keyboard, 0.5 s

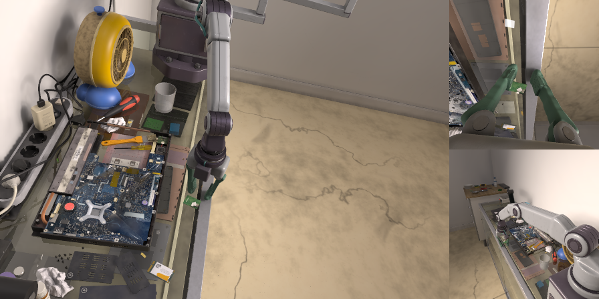R 82 693 540, -1 100 -1, 94 1 -33, 26. Camera 708, 14 70 70, 98 -20 0

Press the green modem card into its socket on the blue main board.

> a4 r16 s14 k3 e10 l5
